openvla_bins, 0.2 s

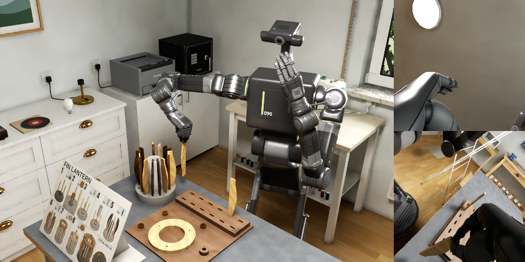R -56 37 1723, 0 90 44, 84 24 -48, 0, tips 15 37 124, 17 53 125, 6 45 63, -10 42 56, -22 42 51. L 328 -245 1477, -34 -81 47, 22 42 88, 96, tips 15 12 123, 21 -106 124, 4 -106 125, -13 -107 122, -28 -104 102. Base. Camera 1885, 0 -90 -44

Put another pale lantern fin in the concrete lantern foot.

108 115 151 128 195 160 0 128 128 128 128 128 128 128 128 128 128 128 128 128 128 128 128 128 128 128 128 128 255 128 128 128 128 128 128 128 128 128 128 128 128 128 128 128 128 128 128
